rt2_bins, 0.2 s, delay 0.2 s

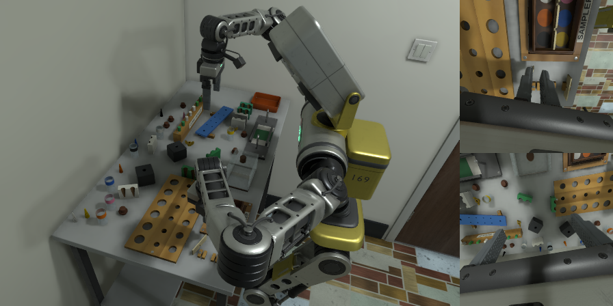R 396 -79 313, 0 0 -100, 0 100 0, 110. L 318 211 82, -2 -7 -100, -96 27 0, 14. Base. Camera 179 792 833, 13 -76 -64, -97 -22 6

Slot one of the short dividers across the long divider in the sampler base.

0 128 128 128 128 128 128 0 130 132 121 131 126 124 223 128 128 128
